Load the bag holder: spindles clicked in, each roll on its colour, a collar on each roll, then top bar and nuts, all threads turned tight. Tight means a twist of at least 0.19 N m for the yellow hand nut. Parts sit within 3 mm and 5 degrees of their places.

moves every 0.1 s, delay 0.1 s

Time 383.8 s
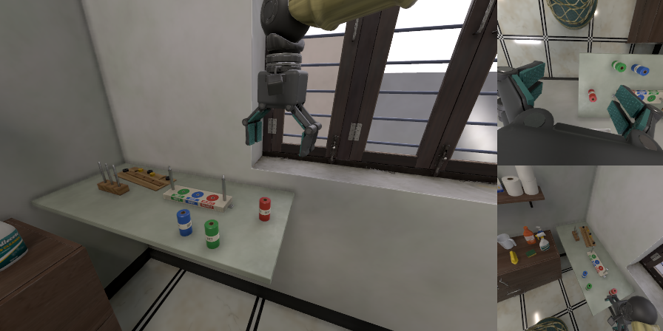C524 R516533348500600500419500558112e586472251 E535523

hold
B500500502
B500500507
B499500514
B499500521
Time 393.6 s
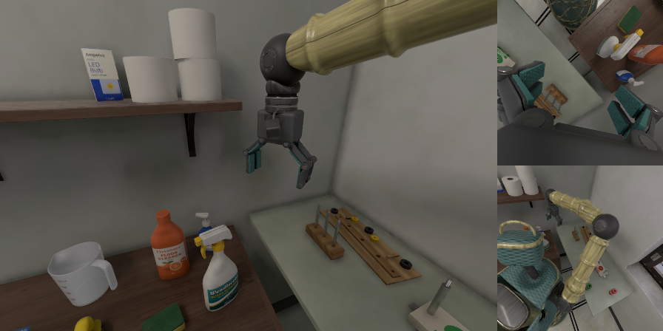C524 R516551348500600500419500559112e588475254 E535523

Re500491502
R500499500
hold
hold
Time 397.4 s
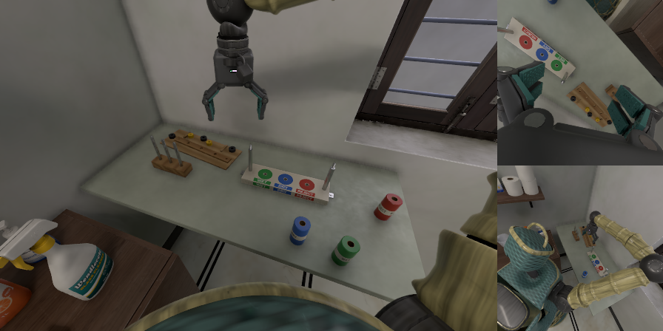C544 R494564364499600500400499496112e604484321 E487544

R521505512500502499500e514508498
R510502506
R502500501
hold
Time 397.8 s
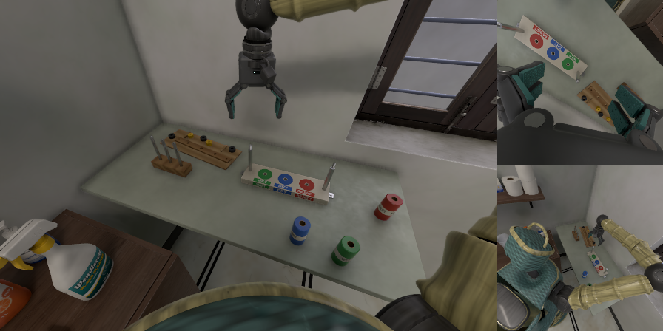C544 R504567370499600500400499499112e612488320 E487544

hold
hold
hold
hold
R499499499
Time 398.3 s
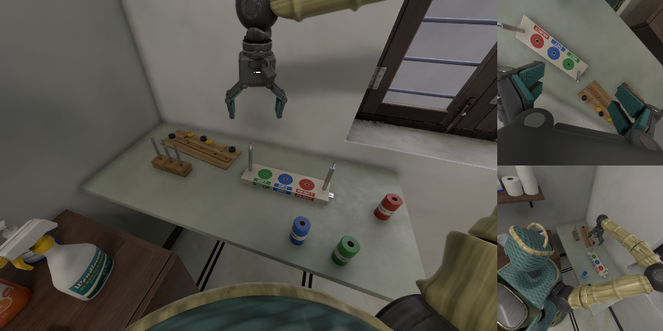C544 R504567370500600500400500498112e612487320 E487544

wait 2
R499500500
hold
R494499502500497500460
R484499504500493500460
R473502507500488500460
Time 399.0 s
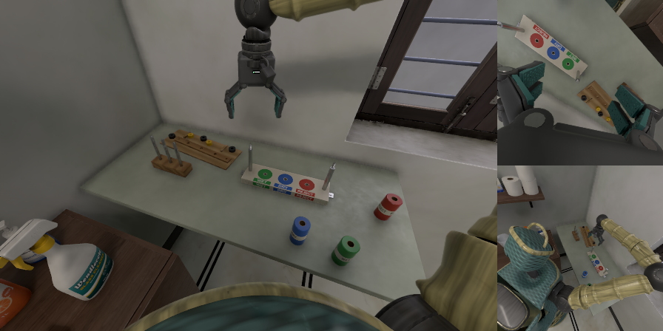C544 R503566370499600500400499497111e611487321 E487544

R465507510500485500460e471502523
R461510511500483500460e467505526
R461512511500482500500e466507526
R461513510500482500500e466508525
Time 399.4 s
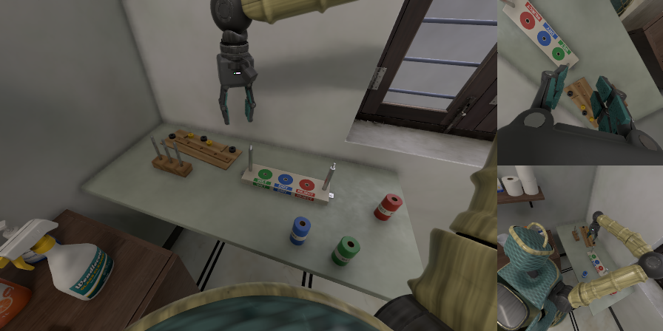C544 R490569374500600500403500476044e599488329 E487544

R461513511501482500500e466509523
R461514511501482501500e466510522
R461514511500482501500e466512522
R461514511500483501500e466513521
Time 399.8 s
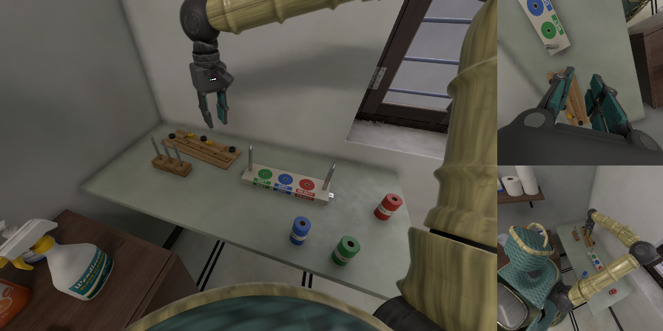C544 R471575379500600500415500448031e579493342 E487544

R461515511501483501500e466514520
R462515510501482500500e466515518
R462515510500482500500e465516517
R462515511500482501500e465517516
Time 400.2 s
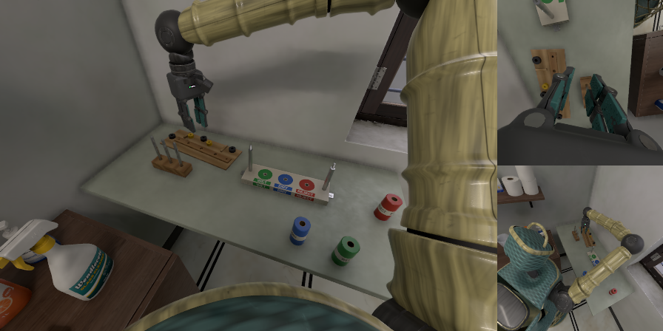C544 R454582384501600500432500427031e564499351 E487544

R462515511501482501500e466518515
R462516510501483500500e466519514
R463517510500483500500
R468517509500485501500
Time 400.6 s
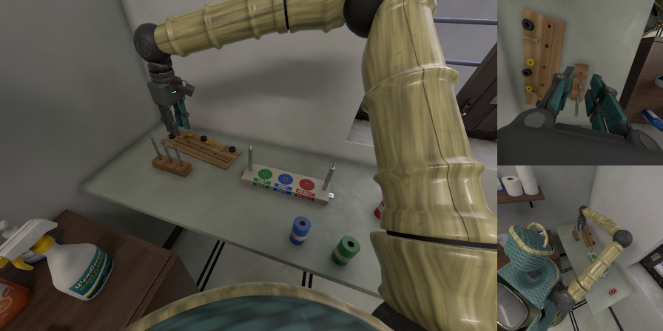C544 R439588388501600500451500413031e552506356 E487544

R476516507501490501500
R486510504501495501500
R495504501
hold
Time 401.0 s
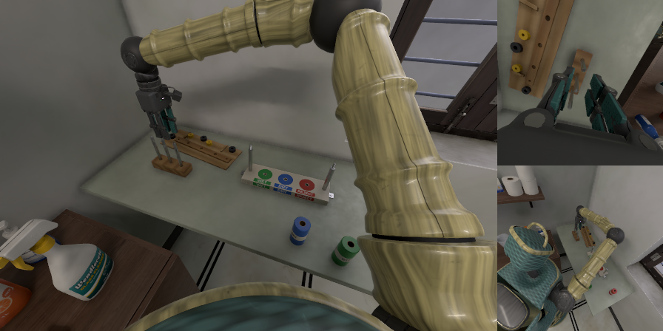C544 R429594392500600500465500406031e541512359 E487544

hold
hold
R502510498e501505503
R503521497e502509505
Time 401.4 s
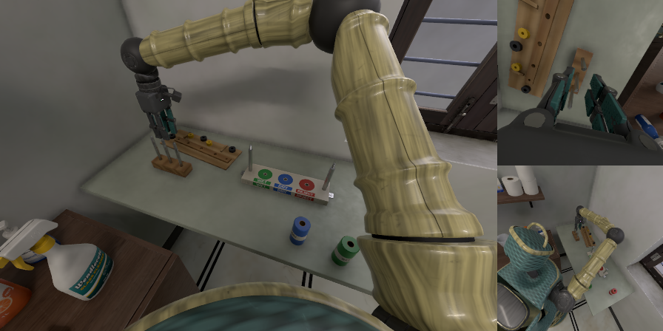C544 R428594392500600500465500406031e541512359 E487544

R503529498e500511506
R501530499e498512507
R500525499e497511506
R500517499e497508504
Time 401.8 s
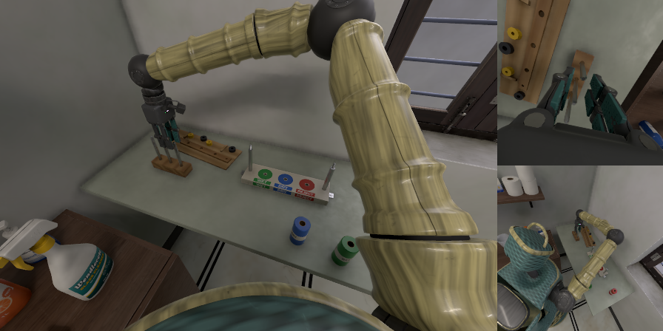C544 R429605391500600500465500406031e542516361 E487544

R500509499
hold
hold
hold
